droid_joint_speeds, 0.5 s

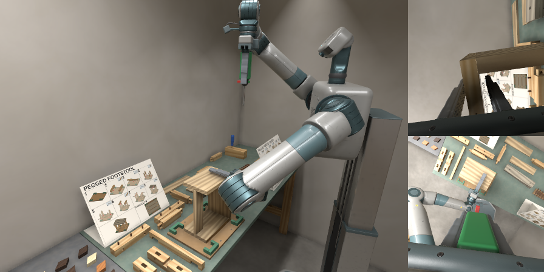R joints 128 1 -79 86 128 -102 94, 421 113 748, 0 1 -100, -2 -100 -1, 42. L joints 58 35 -122 120 -55 -84 24, 561 77 278, 93 -36 0, 0 0 -100, 44. Torso joints 930. Base. Camera 304 1106 823, 27 -91 -31, -96 -28 1

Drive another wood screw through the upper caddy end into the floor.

[0.00, 0.00, 0.00, 0.00, 0.00, 0.00, 0.00, 0.75, -0.03, 0.03, -0.06, 0.08, -0.07, -0.07, -0.03, 0.66, 0.000, 0.000, 0.000, 0.000]
